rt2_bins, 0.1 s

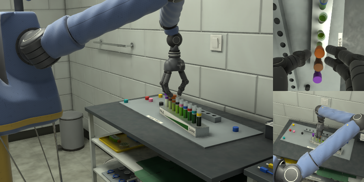R 714 -271 148, 0 0 -100, -98 22 0, 31, tips 0 -28 176, 15 26 178, -15 26 177. Camera -297 -1522 523, 52 83 -22, 84 -54 -3

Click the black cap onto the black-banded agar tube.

0 132 139 134 128 129 135 185 128 128 128 128 128 128 128 128 129
